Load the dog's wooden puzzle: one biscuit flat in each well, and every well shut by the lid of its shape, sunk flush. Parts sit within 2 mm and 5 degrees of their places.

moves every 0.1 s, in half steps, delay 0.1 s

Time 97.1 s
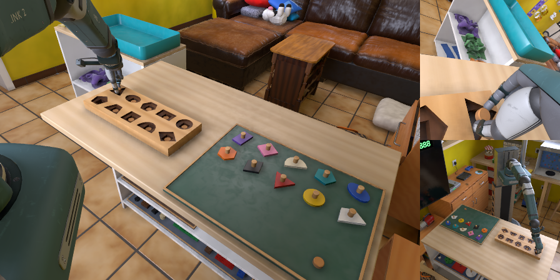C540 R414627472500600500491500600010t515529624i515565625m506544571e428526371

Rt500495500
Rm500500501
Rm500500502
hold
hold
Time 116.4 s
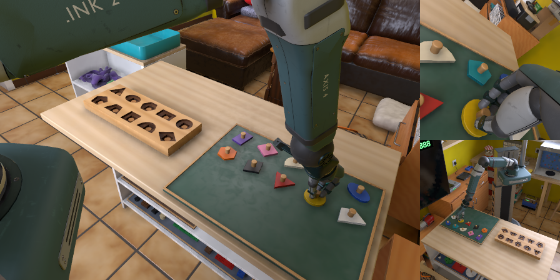C540 R571631358500600500589500545010t515535625i524560626m506559625e509502322

R500498500t500505498i499499499m500499499
R498486501t500506498
R496472502t500507498i499497499m500497499
R487452510500498500500t500506499
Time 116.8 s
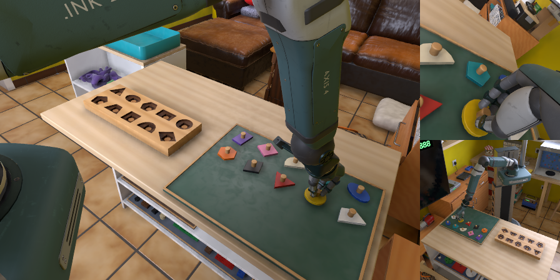C540 R570629358500600500589500546009t515536624i524561625m506559625e508500322

R472442520500494500500i500496499
R445458540500488500500
R424482557500484500500
R415496566500482500500
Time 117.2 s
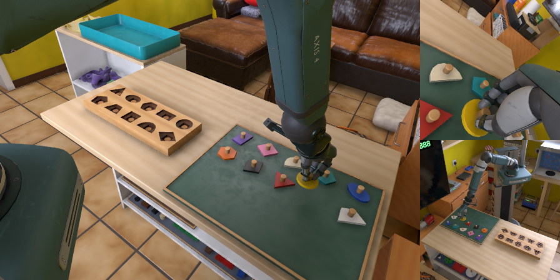C540 R564620363500600500587500550008t515536625i524560625m506559626e503491324

R411500567501480502500
R411500567501480502500
R409500568500478500500
R411500567500478500500
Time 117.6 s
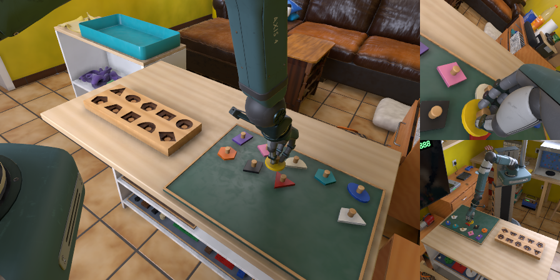C540 R546620376500600500579500562008t515536625i524560625m506559626e495488332

R411500567501478502500
R409500568501478502500
R409500568501478502500
R409500568500478500500
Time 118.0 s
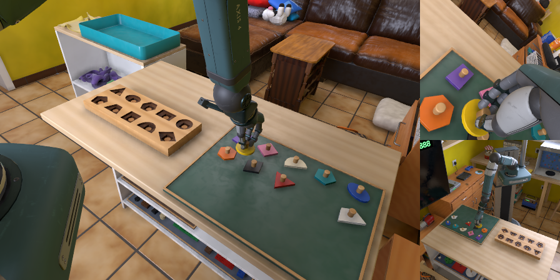C540 R525620392500600500566500575008t515536625i524560625m506559626e486486341

R409500568500478500500
R408500566500478500500
R408500566500478500500
R409500568500478500500
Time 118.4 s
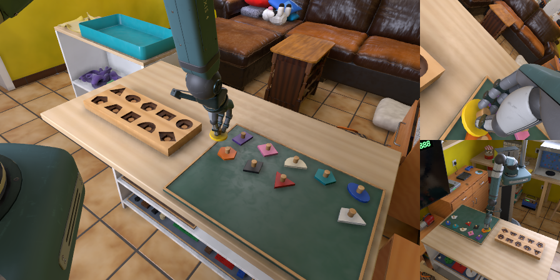C540 R506620406500600500552500585008t515536625i524560625m506559626e476486349

R411498567501478502500
R413498562501480502500t501506498m500496498
R422500556501482502500
R441500542500488500500
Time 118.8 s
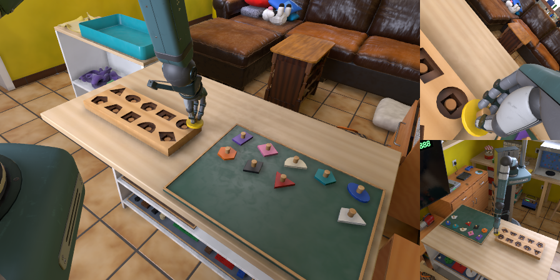C540 R488619420500600500538500592008t515536625i524560625m506559625e466488355

R463500526500492500500
R481502512
R493504503
R496504502
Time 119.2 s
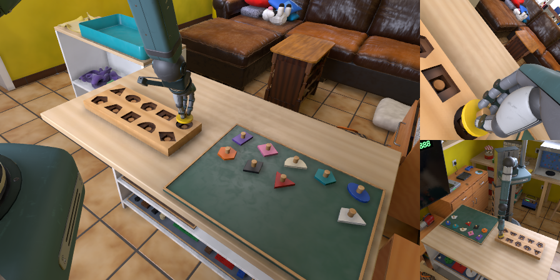C540 R481620424500600500533500594008t516536625i524560625m506559625e461489358

hold
hold
hold
R501508497
R500518496
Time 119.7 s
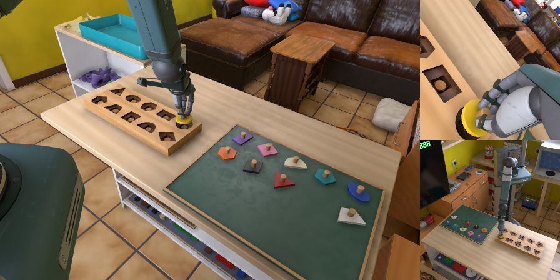C540 R481620424500600500533500594008t516536625i524560625m506559625e461489358

R501518497
R499514498
R500512500
R500514500
